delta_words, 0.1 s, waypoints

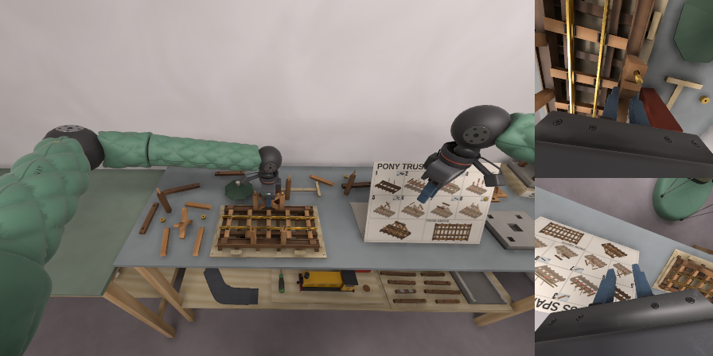R 435 431 385, 0 100 0, -85 0 -52, 30. L 2 630 532, 0 100 0, 2 0 100, 17. Base. Head 1 43. Camera 1593, 0 69 73, 100 0 0

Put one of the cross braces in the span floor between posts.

R right 0 L down 6 tipaway 0 close 17 B500500500 E499500
